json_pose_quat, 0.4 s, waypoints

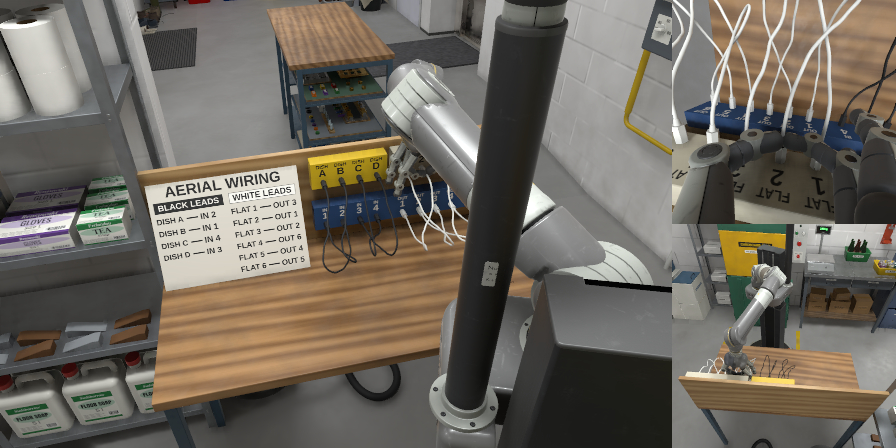R 727 242 222, 11 -8 -99, -45 88 -12, 0, tips 0 -13 158, 30 94 176, 0 8 160, -30 95 176. Base. Camera -484 219 944, 78 18 -59, 20 -98 -4
{"arm": {"position": [0.727, 0.242, 0.222], "rotation": [0.045, -0.236, 0.969, -0.052], "gripper": 0.000, "thumb": [0.000, -0.013, 0.158], "index": [0.030, 0.094, 0.176], "middle": [0.000, 0.008, 0.160], "ring": [-0.030, 0.095, 0.176]}, "base": [0.000, 0.000, 0.000]}

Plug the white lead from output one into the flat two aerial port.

{"arm": {"position": [0.729, 0.244, 0.222], "rotation": [0.049, -0.236, 0.969, -0.050], "thumb": [0.000, 0.001, 0.149], "middle": [0.000, -0.013, 0.146]}, "base": [0.000, 0.000, -0.001]}
